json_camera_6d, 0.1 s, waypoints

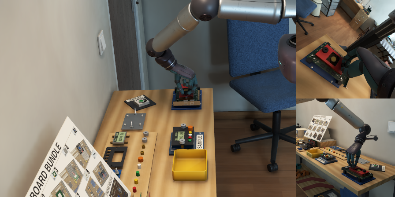R 156 -31 1999, 8 89 44, 100 -8 0, 11, tips 14 33 124, 24 60 125, 6 59 124, -10 40 59, -21 40 53. Base. Camera 1756, -8 -89 -44
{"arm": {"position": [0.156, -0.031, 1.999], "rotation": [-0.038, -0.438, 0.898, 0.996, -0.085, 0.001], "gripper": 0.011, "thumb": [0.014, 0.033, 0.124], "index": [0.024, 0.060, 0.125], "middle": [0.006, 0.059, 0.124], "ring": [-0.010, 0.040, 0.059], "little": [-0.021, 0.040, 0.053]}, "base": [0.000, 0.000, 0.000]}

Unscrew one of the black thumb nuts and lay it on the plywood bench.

{"arm": {"position": [0.156, -0.031, 1.997], "rotation": [-0.784, -0.216, 0.582, 0.615, -0.391, 0.684], "gripper": 0.000, "thumb": [0.016, 0.045, 0.120], "index": [0.022, 0.051, 0.122], "middle": [0.005, 0.055, 0.122], "ring": [-0.010, 0.041, 0.057], "little": [-0.021, 0.041, 0.052]}, "base": [0.000, 0.000, -0.001]}
